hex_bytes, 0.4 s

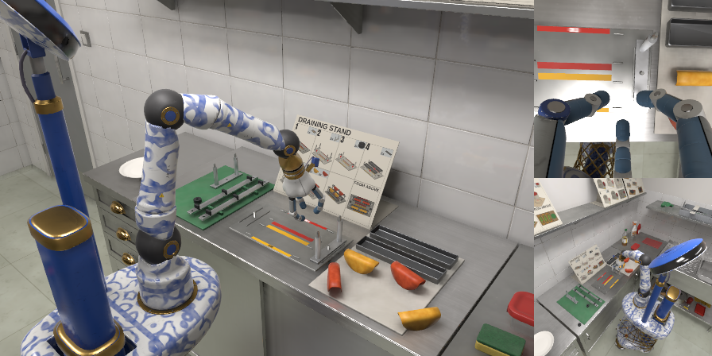R 87 755 1204, 24 95 21, 35 12 -93, 36, tips 0 -26 147, 22 13 147, -23 13 147. Base. Camera 1816, -2 47 88, 100 4 0

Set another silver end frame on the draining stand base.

6EF3CB7C285C7DD70EBE3800800800800800800800800800800800800
